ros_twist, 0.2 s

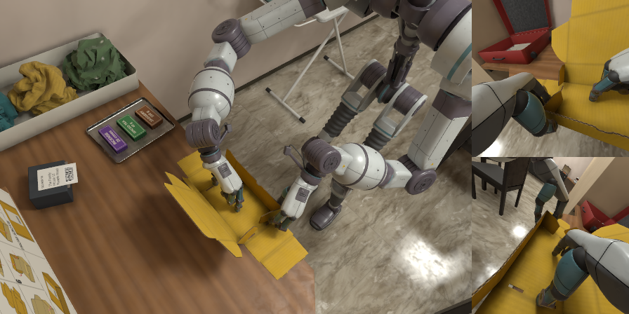R 699 -48 801, 1 0 -100, 4 100 0, 68, tips 22 -2 153, 21 118 155, 8 54 93. L 621 108 814, 16 -25 -96, -78 -62 3, 27, tips 19 -32 154, 30 -80 155, 6 -78 155. Base. Camera 1148 366 1895, -43 -38 -82, -76 64 10

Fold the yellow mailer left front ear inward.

right_twist: {linear: {x: 0.000, y: 0.000, z: 0.000}, angular: {x: 0.00, y: 0.00, z: 0.00}}
right_gripper: {position: 0.064}
right_thumb: {thumb_x: 0.000, thumb_y: 0.000, thumb_z: 0.000}
right_index: {index_x: 0.000, index_y: 0.000, index_z: 0.000}
right_middle: {middle_x: 0.000, middle_y: 0.000, middle_z: 0.000}
left_twist: {linear: {x: 0.011, y: -0.046, z: 0.009}, angular: {x: -0.27, y: 0.20, z: -0.30}}
left_gripper: {position: 0.019}
left_thumb: {thumb_x: 0.007, thumb_y: -0.007, thumb_z: -0.009}
left_index: {index_x: 0.002, index_y: -0.007, index_z: -0.008}
left_middle: {middle_x: 0.000, middle_y: -0.016, middle_z: -0.005}
cmd_vel: {linear: {x: 0.000, y: 0.000}, angular: {z: 0.00}}
